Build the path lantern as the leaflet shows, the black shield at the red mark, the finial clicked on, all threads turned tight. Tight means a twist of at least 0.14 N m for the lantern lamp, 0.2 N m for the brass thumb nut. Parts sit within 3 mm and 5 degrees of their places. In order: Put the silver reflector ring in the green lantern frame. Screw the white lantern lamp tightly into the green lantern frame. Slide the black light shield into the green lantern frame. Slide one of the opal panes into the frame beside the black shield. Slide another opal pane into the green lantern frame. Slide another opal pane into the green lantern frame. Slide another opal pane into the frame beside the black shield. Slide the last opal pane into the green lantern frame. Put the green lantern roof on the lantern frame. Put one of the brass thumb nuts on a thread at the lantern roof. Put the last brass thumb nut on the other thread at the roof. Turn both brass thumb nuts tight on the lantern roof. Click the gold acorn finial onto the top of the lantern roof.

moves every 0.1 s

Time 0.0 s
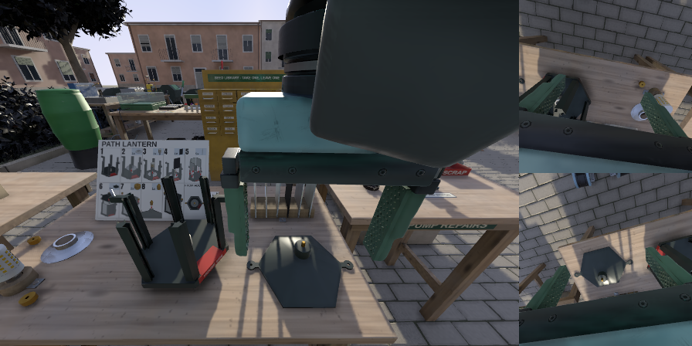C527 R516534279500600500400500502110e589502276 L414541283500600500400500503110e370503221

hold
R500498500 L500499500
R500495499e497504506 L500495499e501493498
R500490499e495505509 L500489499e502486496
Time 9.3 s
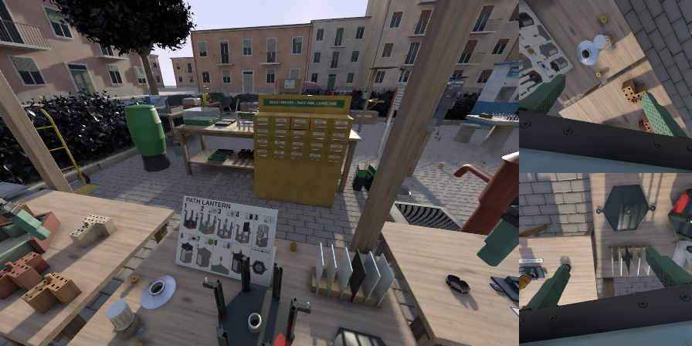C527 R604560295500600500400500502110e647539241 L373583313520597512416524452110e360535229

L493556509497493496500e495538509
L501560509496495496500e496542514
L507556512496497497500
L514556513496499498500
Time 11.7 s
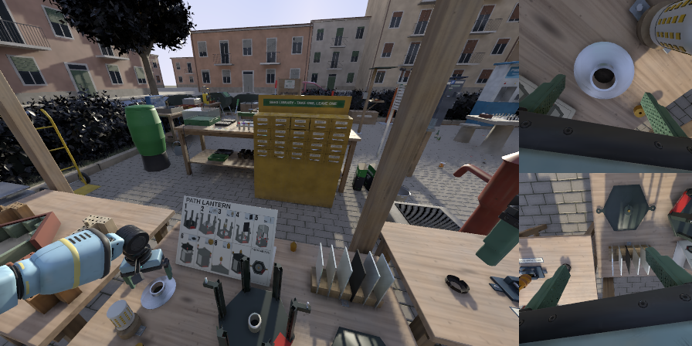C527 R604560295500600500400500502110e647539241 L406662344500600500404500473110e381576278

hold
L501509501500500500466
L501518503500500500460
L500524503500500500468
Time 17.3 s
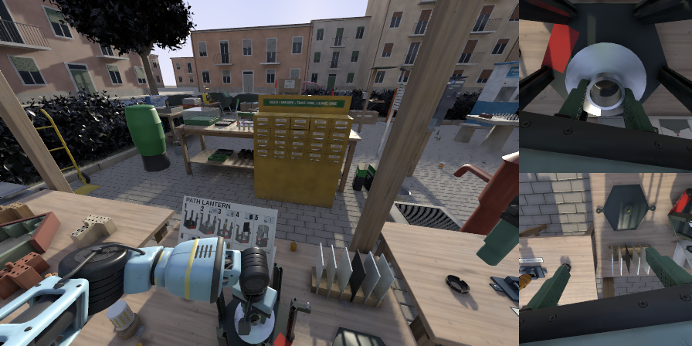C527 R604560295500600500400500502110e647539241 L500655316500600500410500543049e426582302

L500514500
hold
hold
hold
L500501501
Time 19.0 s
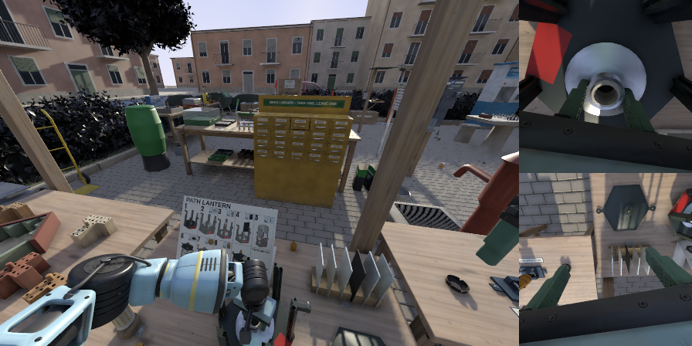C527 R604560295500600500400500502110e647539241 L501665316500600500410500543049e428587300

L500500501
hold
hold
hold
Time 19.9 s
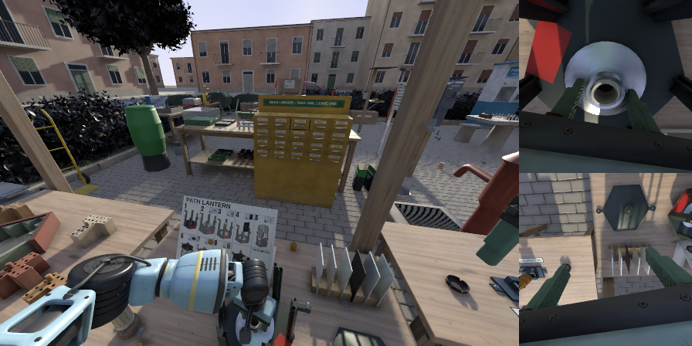C527 R604560295500600500400500502110e647539241 L501665316500600500410500543062e428587300

hold
L500494499
L500483499
L499473500
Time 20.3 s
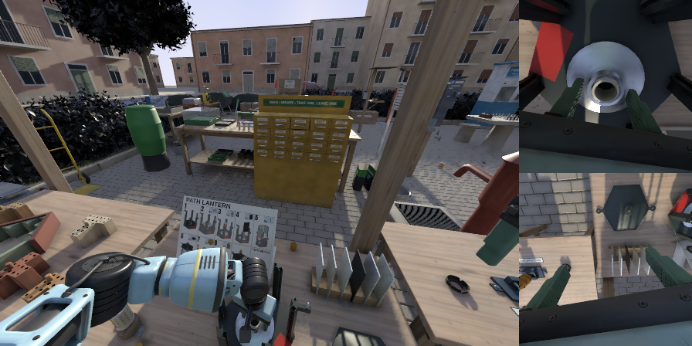C527 R604560295500600500400500502110e647539241 L500661316500600500410500543062e427586300

L500467500
L500464500
L500463500
L500464499e496480506
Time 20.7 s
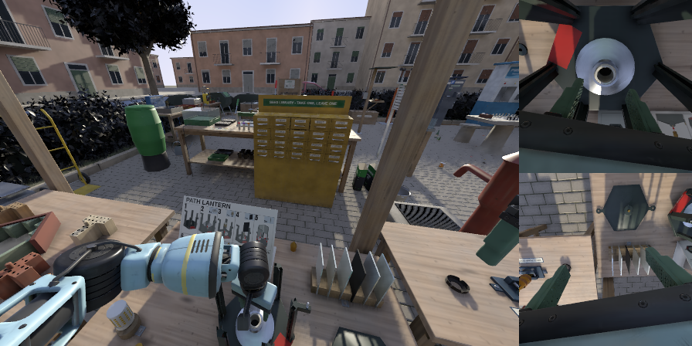C527 R604560295500600500400500502110e647539241 L500646316500600500410500543062e425579303

L500464500e497479506
L500463500e498480505
L500463500
L500464500500500500514
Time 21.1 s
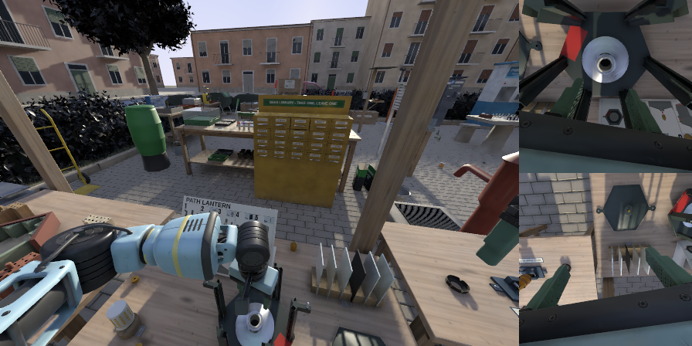C527 R604560295500600500400500502110e647539241 L500630316500600500410500543062e424570305

L500464499
L491467500
L472473500
L454479500
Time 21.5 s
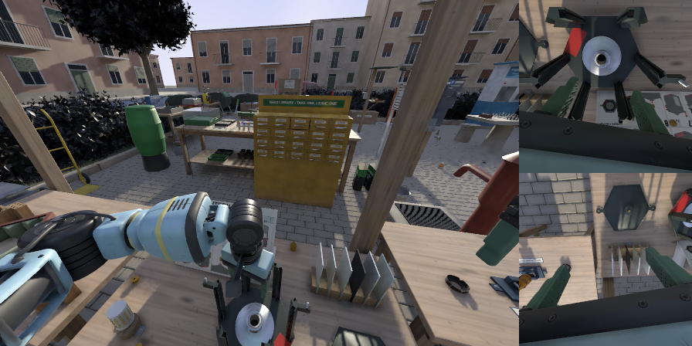C527 R604560295500600500400500502110e647539241 L495615316500600500410500543076e418563305

L444484501e448488482
L440489501e446489477
L439493501e447493472
L439499500499499500500e450497467
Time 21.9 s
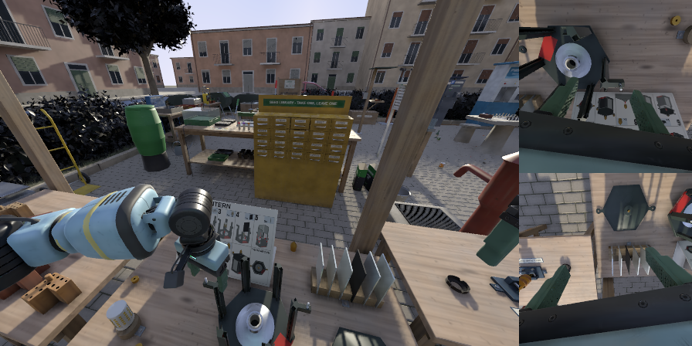C527 R604560294500600500400500502110e647539241 L469610316501600500410500543076e395559294

L440506500
L441513500
L442519501
L443523501
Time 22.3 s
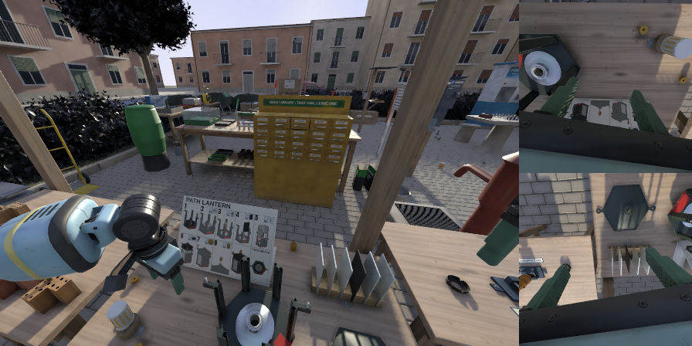C527 R604560295500600500400500502110e647539241 L443615317501600500409501542076e376560277

L445526501
L446529502
L447531501e483499468
L449532501e486498472
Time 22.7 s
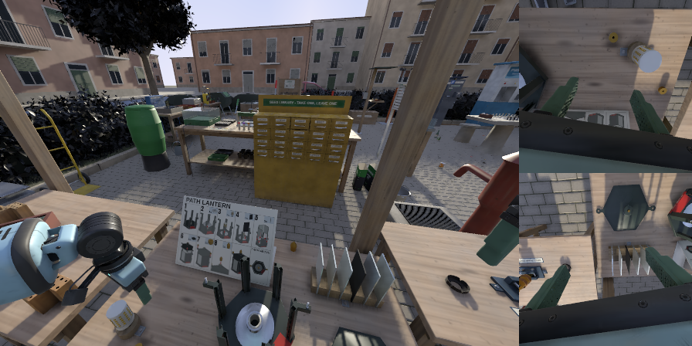C527 R604560295500600500400500502110e647539241 L419628317501600500409501542076e366561261

L452532501
L459529501
L469520501
L481513500
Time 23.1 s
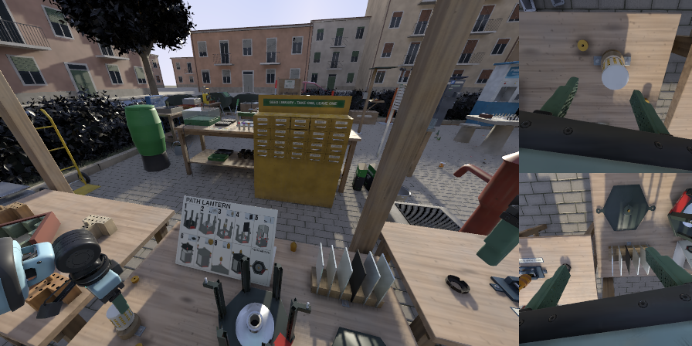C527 R604560295500600500400500502110e647539241 L401639317500600500409501542076e363562253

L492506500
L499501500500499500500
hold
hold
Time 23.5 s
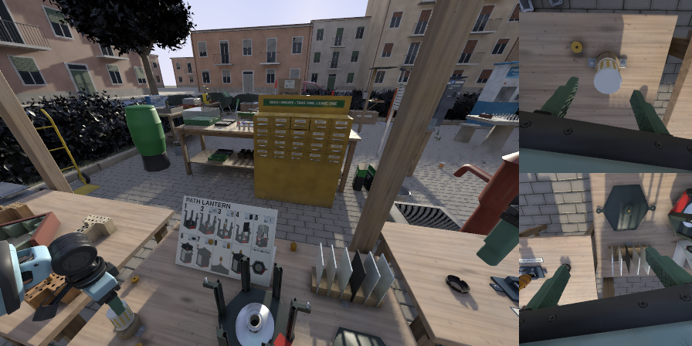C527 R604560295500600500400500502110e647539241 L399641317500600500409501541076e363562253

L499510501
L498522502501500501492
L499529502
L499529502
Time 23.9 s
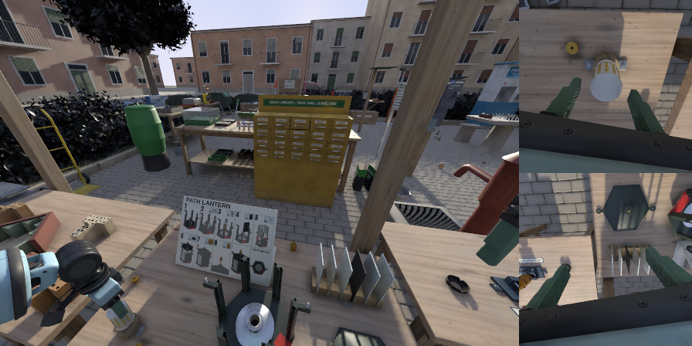C527 R604560295500600500400500502110e647539241 L398649317500600500409500541068e364564255

L499526501
L500521500
L500512500
hold
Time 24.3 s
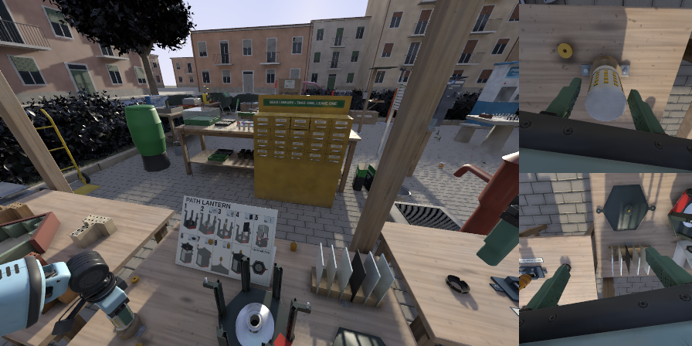C527 R604560295500600500400500502110e647539241 L398658318500600500409499541068e365568257

hold
L500500499500500500476
hold
L500500500
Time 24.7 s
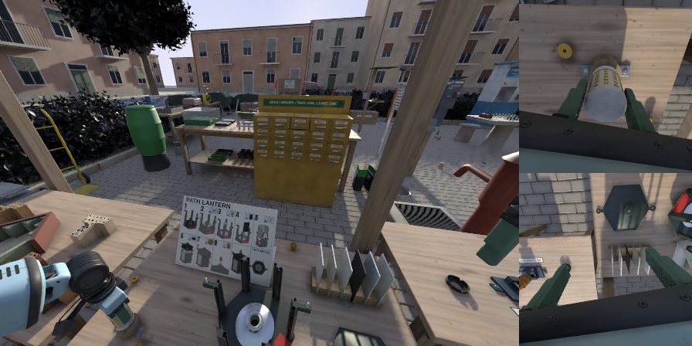C527 R604560295500600500400500502110e647539241 L398658317500600500409499541047e365568257

hold
hold
hold
L500487500
L501475500
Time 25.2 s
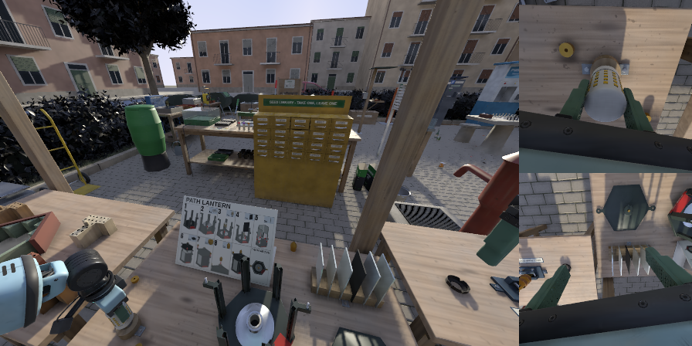C527 R604560295500600500400500502110e647539241 L398654317500600501409499541047e365567256

L505467498500496500500
L512463496500491500500e496486495
L524459492500485499500
L535457488499480499500
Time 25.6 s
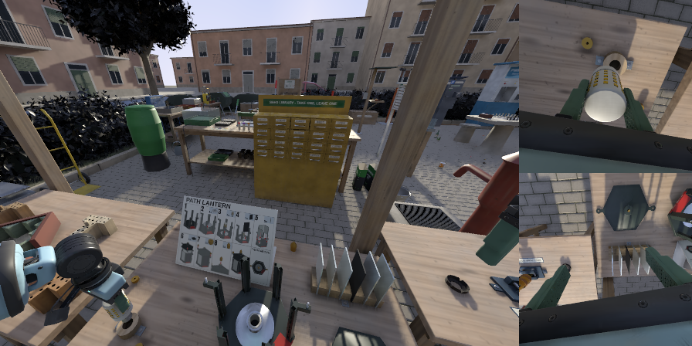C527 R604560295500600500400500502110e647539241 L406638315500600501403500525047e363562254

L541458486499478500500
L543458487500478500500
L544459486499478500500
L544460486499478500500
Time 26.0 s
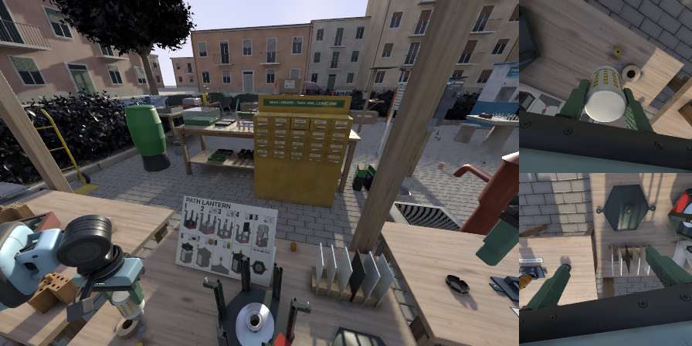C527 R604560295500600500400500502110e647539241 L425619309499600500400499492047e365560259

L546462489500478500500e514492530
L548463491500477499500
L551466493499476499500
L553470496499476500500
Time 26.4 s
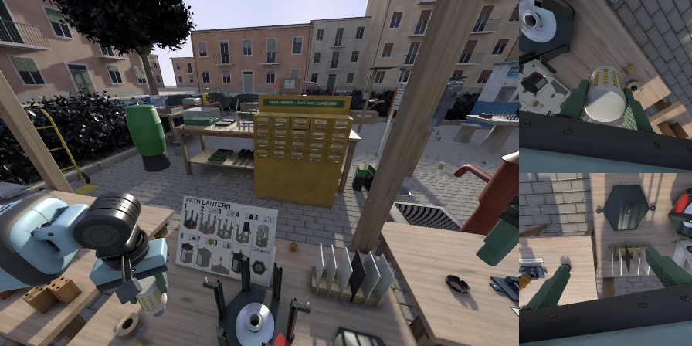C527 R604560295500600500400500502110e647539241 L446603306500600500409500458047e374557274

L555475500500476500500
L557479504500475500500e546489544
L559485509500476499500e551489541
L559490512501477499500e554492536
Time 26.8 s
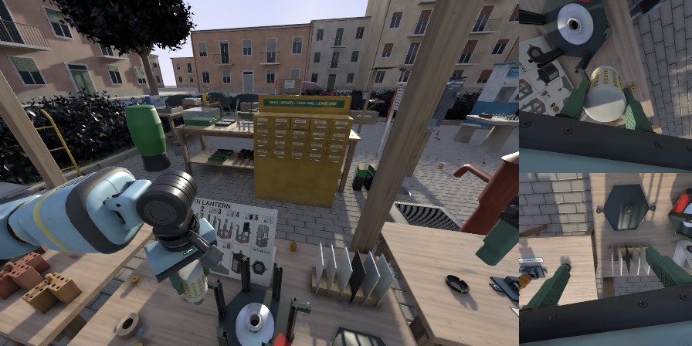C527 R604560295500600500400500502110e647539241 L472595309499600500430499429047e394552294

L559497514500476500500e556496531
L558501516501475499500e556497524
L553513515501474499500e550504518
L545525513500475499500e542511512
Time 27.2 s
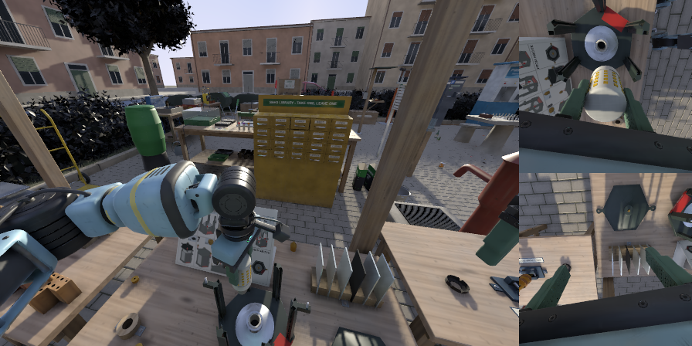C527 R604560295500600500400500502110e647539241 L496599315499600499462499408047e418551305

L526537508500483499500
L508543504
L499547501
L498546501
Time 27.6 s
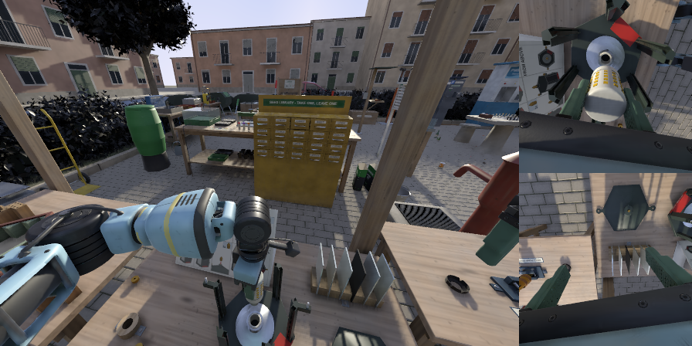C527 R604560295500600500400500502110e647539241 L501617316500600500471500404047e424561306

L499545501e500521497
L499544500
L500536500
L500527500
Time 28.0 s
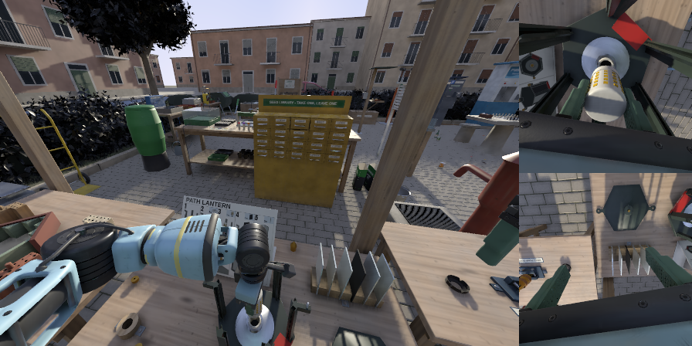C527 R604560295500600500400500502110e647539241 L500635316500600500471500404047e424571305

L500514500
hold
hold
hold
L500501500500499501500
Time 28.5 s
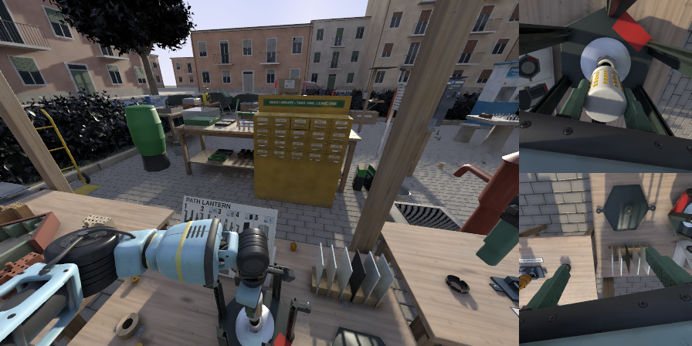C527 R604560295500600500400500502110e647539241 L500637316500600500471500404047e424573304

L500503500
L501504499
L501505499
L500505500
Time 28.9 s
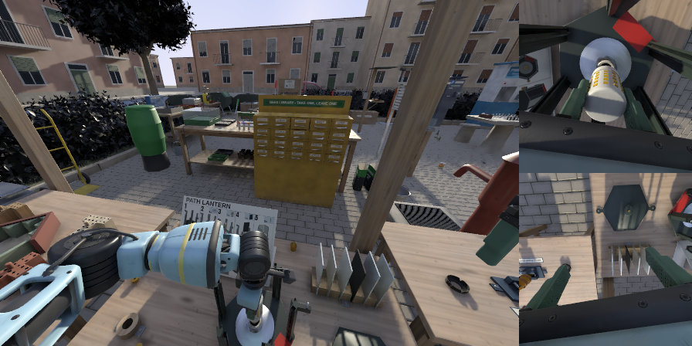C527 R604560295500600500400500502110e647539241 L500639316499600500472500404047e425574304

L500505500
L500505500
L500506500
L500506500
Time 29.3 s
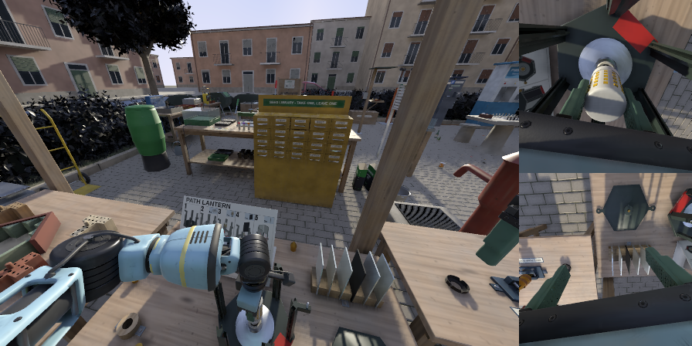C527 R604560295500600500400500502110e647539241 L500642316499600500472499404047e425575304

L500505500
L500505500
L500505500
L500505500
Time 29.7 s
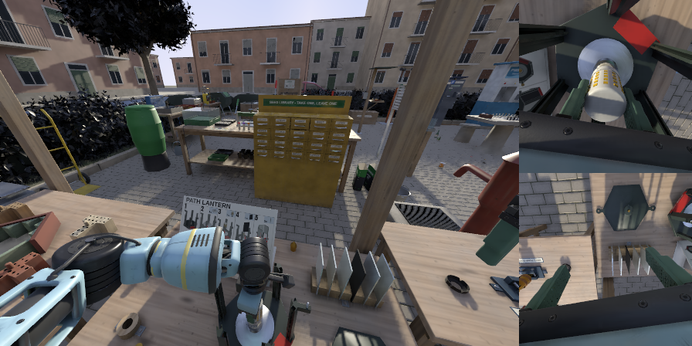C527 R604560295500600500400500502110e647539241 L500644316499600500472500404047e425576303

L500505500
L500506500
L500506500e501499500
L500500500e500500500
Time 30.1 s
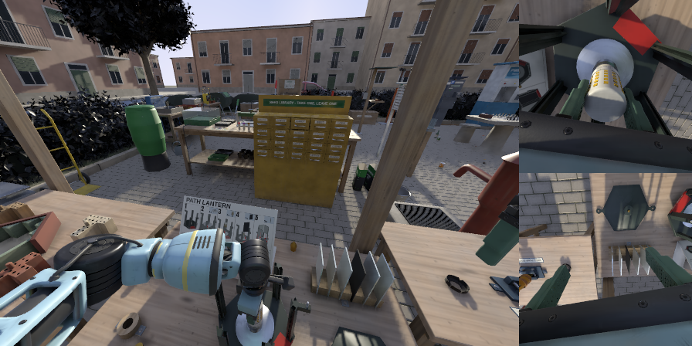C527 R604560295500600500400500502110e647539241 L500646316499600500472499404047e426577304

hold
hold
hold
hold
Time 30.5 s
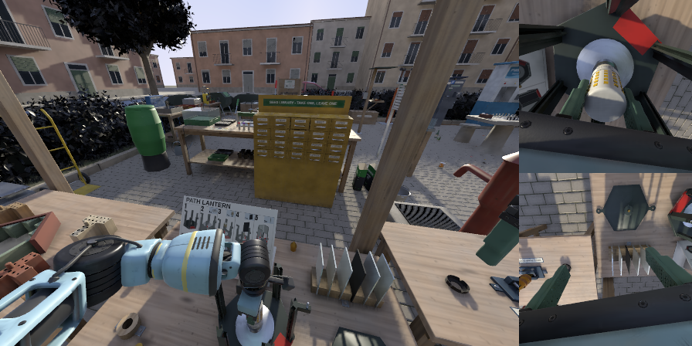C527 R604560295500600500400500502110e647539241 L500646316499600500472499404047e426578303

hold
L500500501501504500500
L500500501501525500500
L500500501500547500500
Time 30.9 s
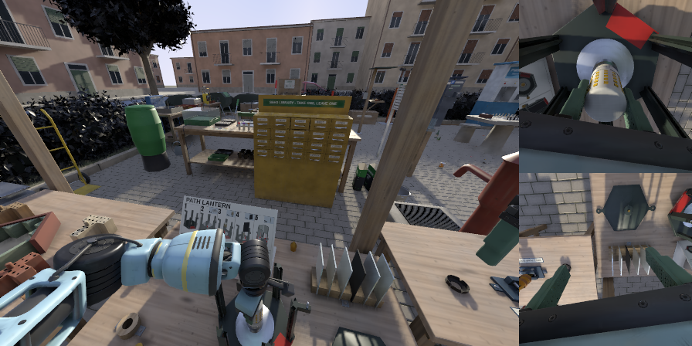C527 R604560295500600500400500502110e647539241 L500646316499600500448500415047e426577303

L500500500500557500500e501488504
L500500500500559500500
L500500500500560500500
L500500500500560500500e501488503
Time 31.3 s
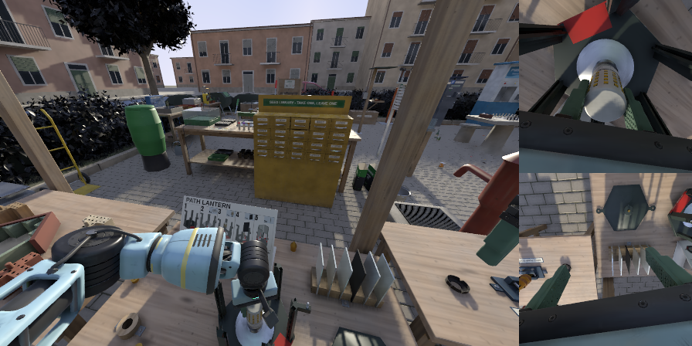C527 R604560295500600500400500502110e647539241 L500646316500600501401500487047e426573305

L500500500500559500500
L500500500500559500500
L500500500500558500500e501490502
L500500499500557500500
